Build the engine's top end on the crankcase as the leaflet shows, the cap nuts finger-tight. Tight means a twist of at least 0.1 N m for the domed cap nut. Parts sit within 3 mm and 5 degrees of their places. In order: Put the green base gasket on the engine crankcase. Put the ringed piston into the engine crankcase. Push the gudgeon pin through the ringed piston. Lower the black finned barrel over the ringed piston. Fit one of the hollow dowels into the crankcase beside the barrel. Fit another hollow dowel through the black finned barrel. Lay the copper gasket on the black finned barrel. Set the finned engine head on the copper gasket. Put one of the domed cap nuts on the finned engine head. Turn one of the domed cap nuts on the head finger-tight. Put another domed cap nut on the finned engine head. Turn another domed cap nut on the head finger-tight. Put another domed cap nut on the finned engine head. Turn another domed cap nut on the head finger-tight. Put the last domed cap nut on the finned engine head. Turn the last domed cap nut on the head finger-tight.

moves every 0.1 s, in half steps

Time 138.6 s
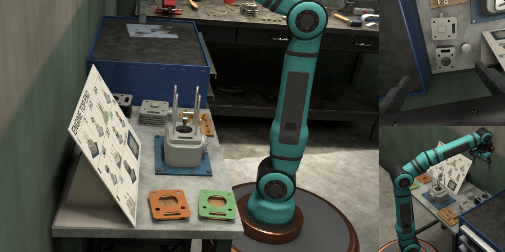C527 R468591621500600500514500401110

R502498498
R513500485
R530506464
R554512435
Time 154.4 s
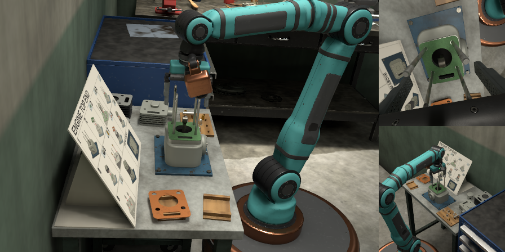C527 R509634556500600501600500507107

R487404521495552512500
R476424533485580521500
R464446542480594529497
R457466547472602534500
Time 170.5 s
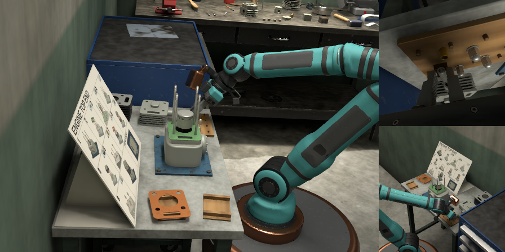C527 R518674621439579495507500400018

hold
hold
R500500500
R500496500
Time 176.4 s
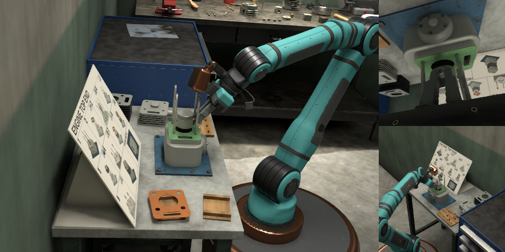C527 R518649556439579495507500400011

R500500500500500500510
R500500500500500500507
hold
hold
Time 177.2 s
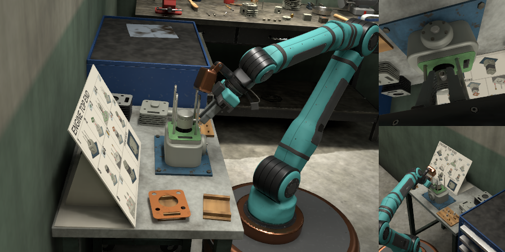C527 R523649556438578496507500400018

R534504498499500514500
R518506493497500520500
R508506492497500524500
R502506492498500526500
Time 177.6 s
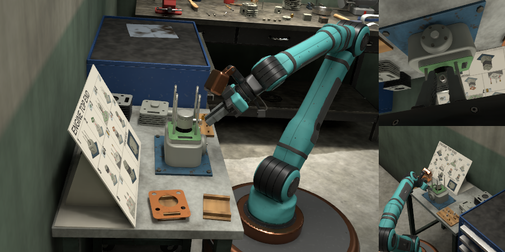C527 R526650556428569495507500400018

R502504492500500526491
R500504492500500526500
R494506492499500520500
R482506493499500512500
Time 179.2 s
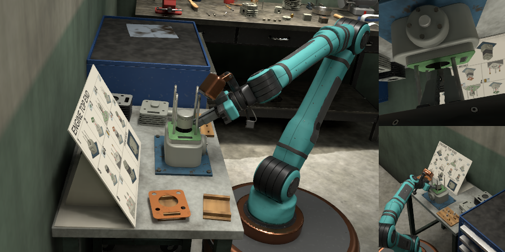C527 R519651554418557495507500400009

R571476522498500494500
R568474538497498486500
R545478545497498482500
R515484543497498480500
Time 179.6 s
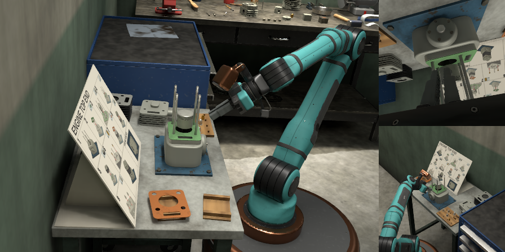C527 R529647561423563493508498400009

R494492536497500482500
R486494537497500482500
R486492539499498482500
R484492541499498482500
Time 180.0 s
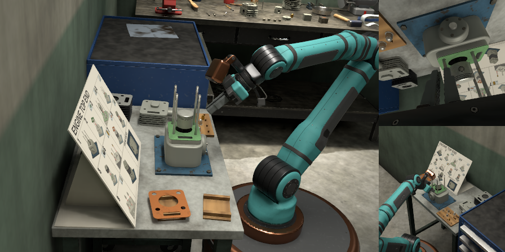C527 R527646568431572491508495400009

R478492539499500482500
R470494540501502482500
R466496540503502482500
R464496540503500482500
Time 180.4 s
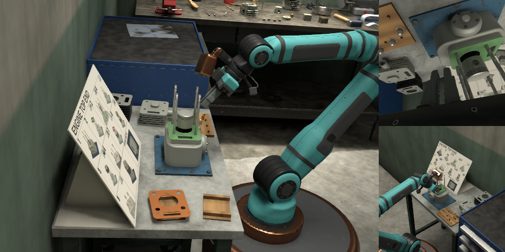C527 R522645575440579491507494400009

R461496546503502484500
R440494562507504486500
R415494579511506487525
R391494589514508493500
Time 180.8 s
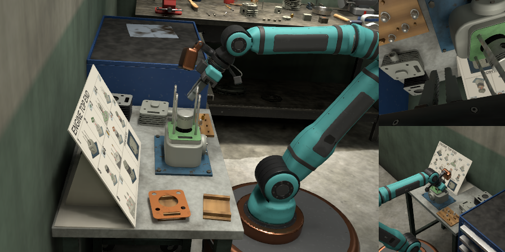C527 R510644587447585495505498400023

R381496589514508499540
R375498586512508505526
R372498580510508507532
R368502574508506508500
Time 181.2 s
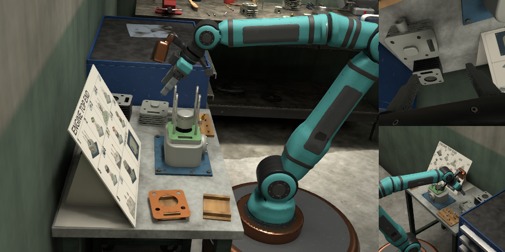C527 R488643602445584503500504400085

R366504568505506510530
R365510562501504510500
R365516556496502508500
R369524548494500502500
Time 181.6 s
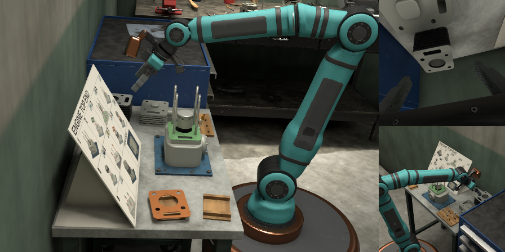C527 R463646613442581504498503400110

R376532539494500498500
R407540528496500496500
R441540516
R474528508498502500500
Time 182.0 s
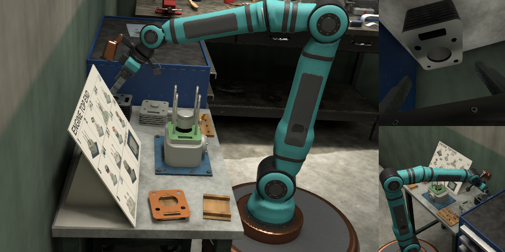C527 R447653618444583501498501400110

hold
R500500500500500500500
hold
R502498498
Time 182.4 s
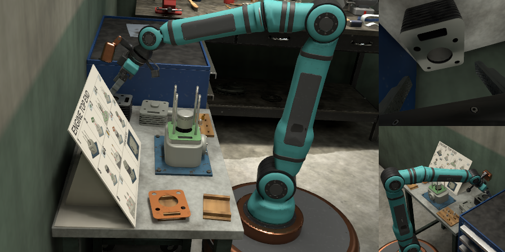C527 R446654618444583501498500400110

R502500498
R502516498
R502532500
R502542500
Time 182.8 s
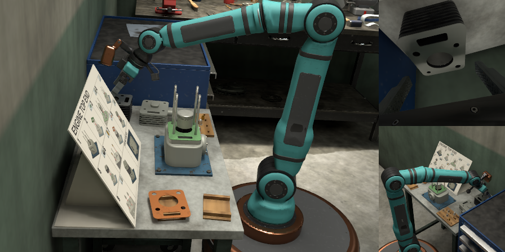C527 R446658618444583501498500400110

R502538500
R502532500
R502530500
R502526500
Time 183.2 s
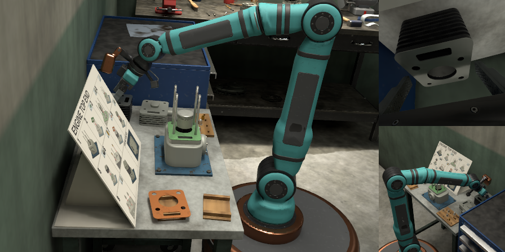C527 R446664618444583501498500400110

R502522498
R502514498
R502504500
hold
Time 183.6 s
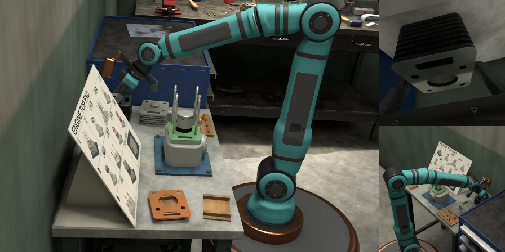C527 R446667618444583501498500400110

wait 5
R502496500
hold
hold
R502498500500500500460
R502498500500500500460
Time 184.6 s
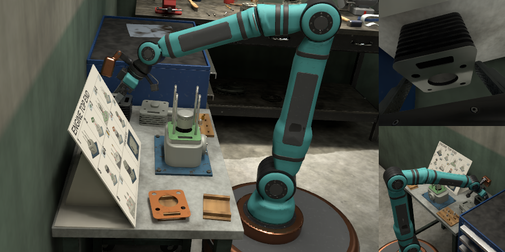C527 R446667618444583501498500400109

R502498500500500500460
R502498500500500500490
R504484500500500500490
R504458500500502500490
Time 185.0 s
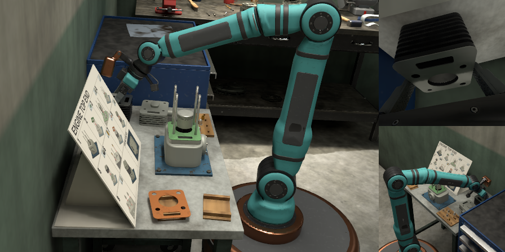C527 R446666618445583501498500400096

R510422495500510500500
R517386487500520502500
R533362476500530504500
R544358463500538504500
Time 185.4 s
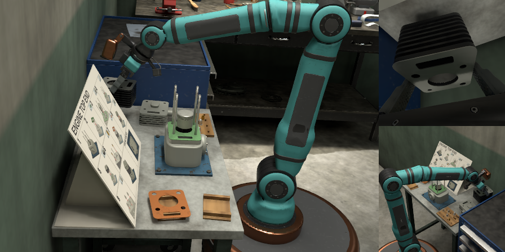C527 R450648616445583509485500401096

R555366453500546502500
R563380444500550502500
R568390438500554502500
R574398431500556502500
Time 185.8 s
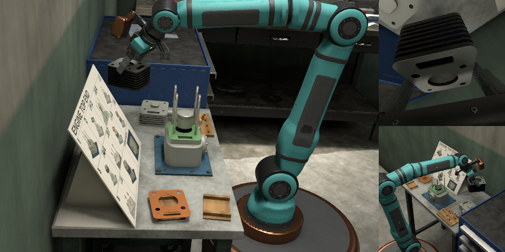C527 R461627606451583526454501411096

R578406425500560502500
R581414421500560502500
R585422419500560502500
R587428415500560502500
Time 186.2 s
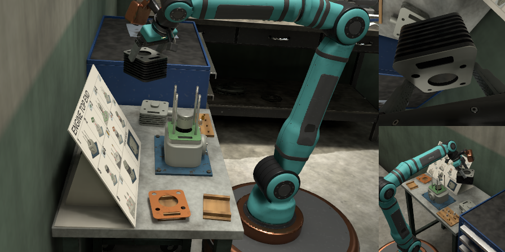C527 R476613592464583543424501435096

R589436409500560502500
R591446404500558502500
R594454400500554500500
R594462396500552500500
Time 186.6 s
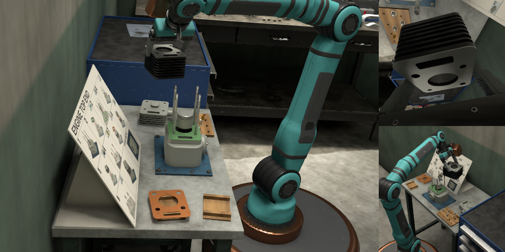C527 R492604575481583552406500466096

R594478392500546500500
R590494392500540500500
R577514409500530500500
R552528435500522500500
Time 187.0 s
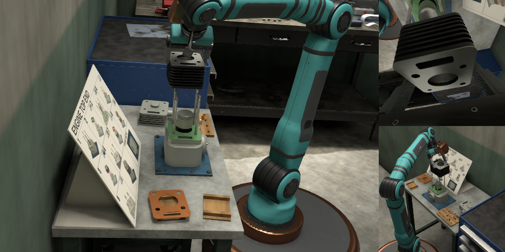C527 R507605557494583555401500489096

R528530464500512500500
R513518485
R506504496500502498500
hold
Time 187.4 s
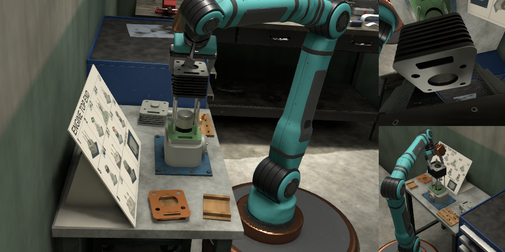C527 R510609554496583555400500493096

hold
hold
R502494502502500502500
R502496502
R502500502502498500500
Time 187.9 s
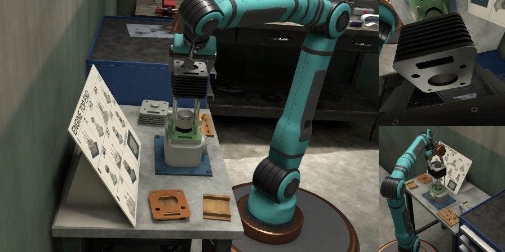C527 R509609555496583556400500493096

R502502500
R502504500
R502504500
hold
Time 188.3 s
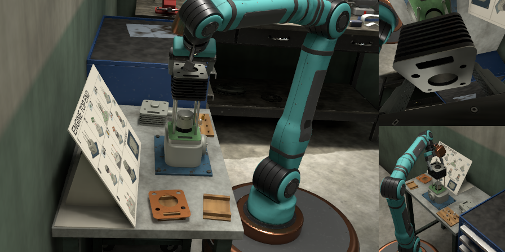C527 R509611555496583556400500493096

hold
hold
R502512500
R502534500
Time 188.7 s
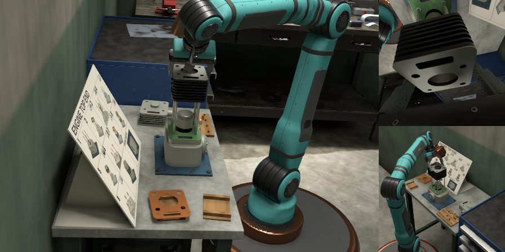C527 R509613555496583556400500493096

R502552502
R502556502502500500500
R502552500
R502548500
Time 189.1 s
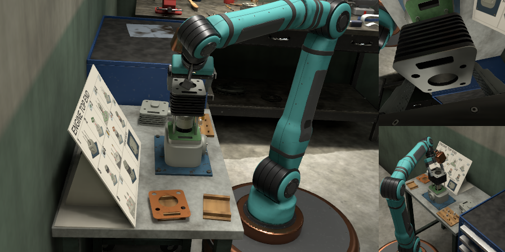C527 R509625555496582557400500493096

R502534500
R502522500
R502514500
R502512500
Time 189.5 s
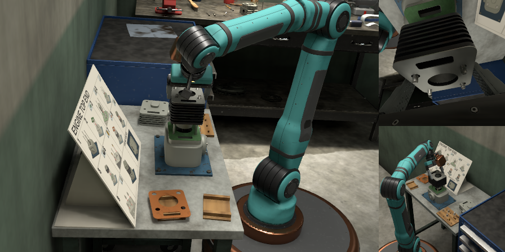C527 R509630555496582557400500493096

R502506500
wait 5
R502492502
hold
hold
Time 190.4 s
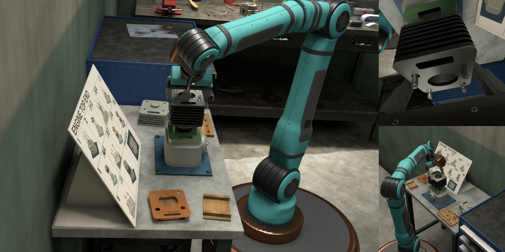C527 R509631555496582557400500493096

hold
R502508500
R502524502
R502538502
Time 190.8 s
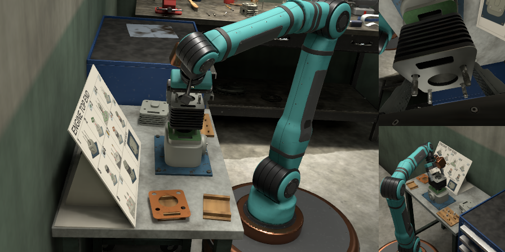C527 R509635555496583556400500493096

R502536502
R502528502
R502520502
R502512500
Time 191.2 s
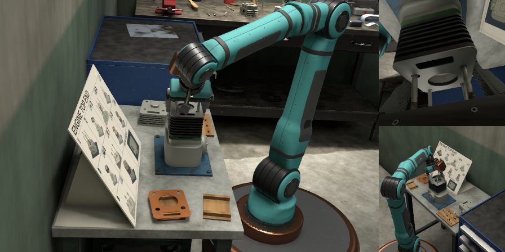C527 R509641555496583556400500493096

R502508500
hold
hold
hold
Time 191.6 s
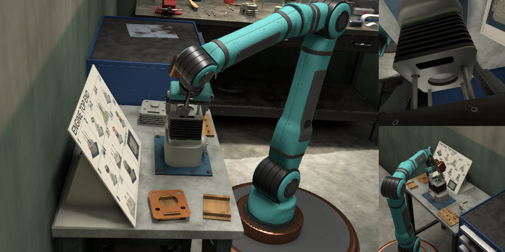C527 R509643555496582556400500493096

R502498502500500500511
hold
hold
hold
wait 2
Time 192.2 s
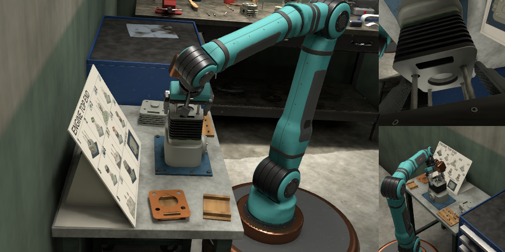C527 R509643555496582556400500493107

R502474502
R502448502
R502420502
R504410504498500502500
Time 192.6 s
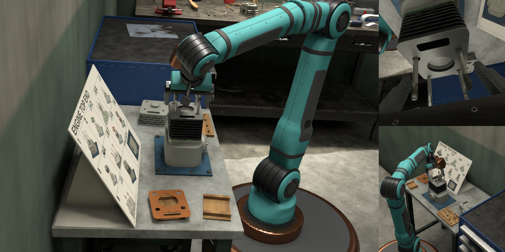C527 R509633555496583556400500493107

R507414514490494505500
R514428525479488509500
R520456541463480518500
R525482549450474527470
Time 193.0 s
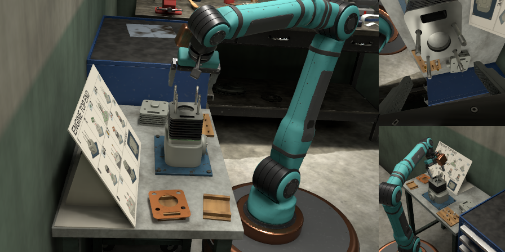C527 R512622560486590542402492485107

R523500553444470533500
R523508551446468535460
R519512547454468533463
R519514545464470530500
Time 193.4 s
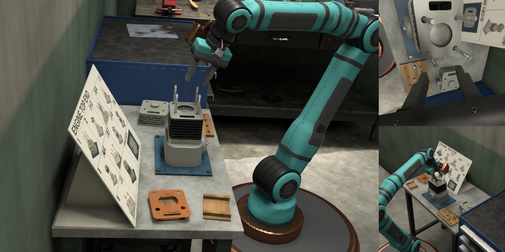C527 R515624569463593507410466473047

R521516547474470528471
R526526561489468525500
R531534576505466520500
R536546592523464513500
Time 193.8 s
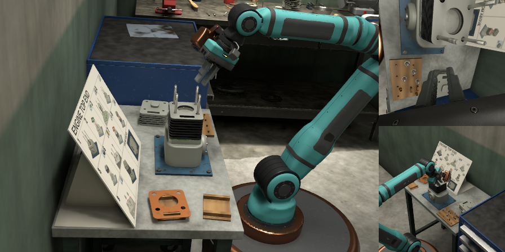C527 R520628581451587493423452458018

R538558602536462506500
R539570610548460501500
R535578612554460495500
R532586608555464489500
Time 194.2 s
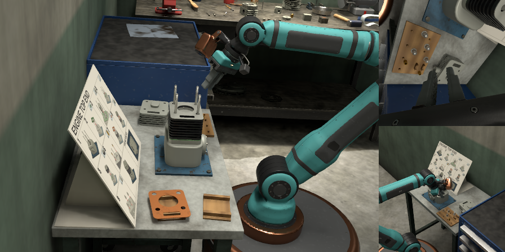C527 R527641600450587505438468429018

R526594605555466483500
R518602595549470483500
R509606582539472488500
R500600560526478492500
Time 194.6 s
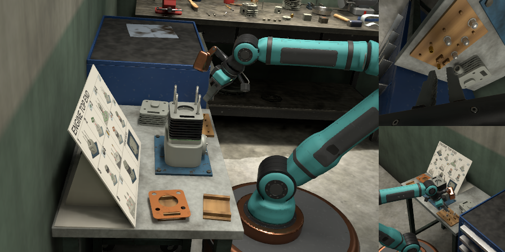C527 R530659616455587520451495413018

R494584538516484497500
R491558521508490498500
hold
hold
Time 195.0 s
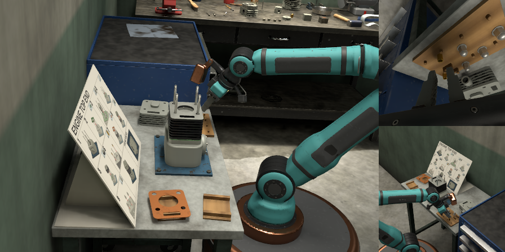C527 R528668619455587522457500410018

R500500502
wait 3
R500500500
R498502500
hold
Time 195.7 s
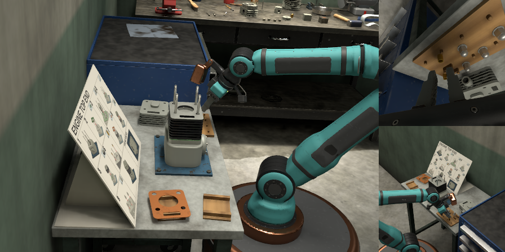C527 R528668620455587522457500410018

hold
R498500500
hold
hold
R492514502
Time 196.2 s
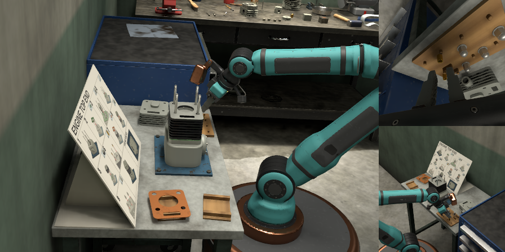C527 R528668619455587522457500410018

R486530507498500502500
R486538507
R494532504
R500520500
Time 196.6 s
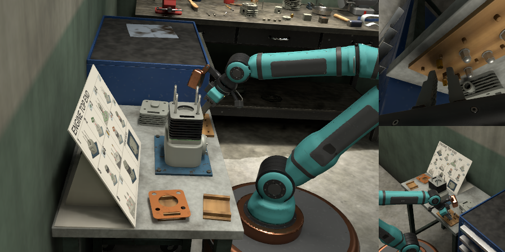C527 R526674620454586521457499410018

R500508500
hold
hold
hold
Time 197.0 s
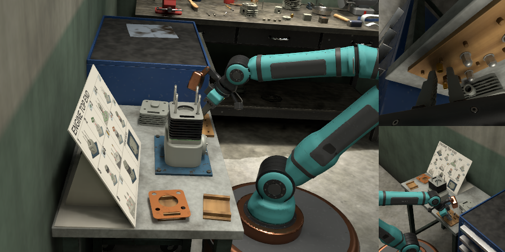C527 R526675620454586521457499410018

R500500500500500500482
hold
hold
hold
R500494502
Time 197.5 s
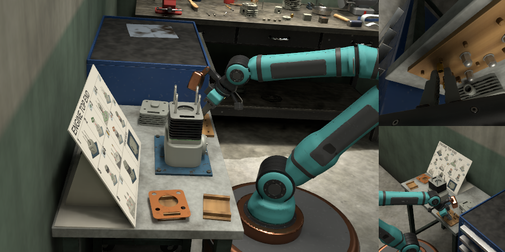C527 R526675620454586521457499410010

R500472502500498500500
R498440498500496500500
R493404486500490500500
R484378471500482500500
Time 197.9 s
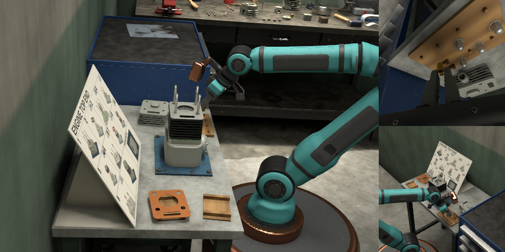C527 R526664619453586520460500408010

R475368451500472500500
R466370434500466500500
R459382416498462500500
R452390405498458500500
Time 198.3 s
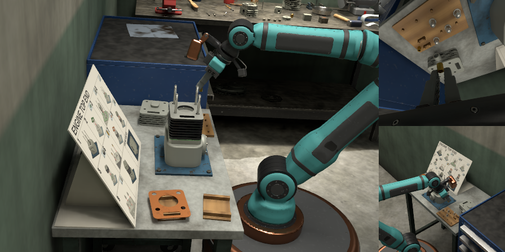C527 R520641606451586510480500402010

R448400395498456500500
R445408387498456500500
R441418381498456500500
R439428377498458500500
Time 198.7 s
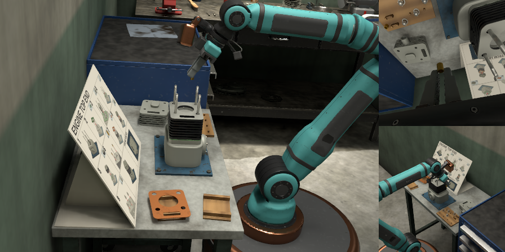C527 R510624586450586497507501400010

R438442373498462500500
R441460375496470500500
R452488399496478500500
R466512430498486500500
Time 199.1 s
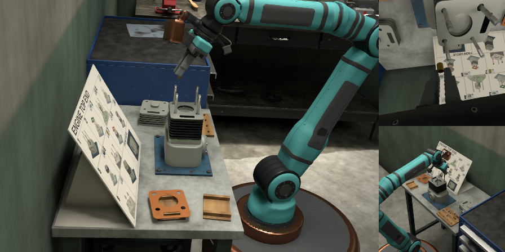C527 R500618566451586487524500403010

R482518463
hold
hold
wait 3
R502500498
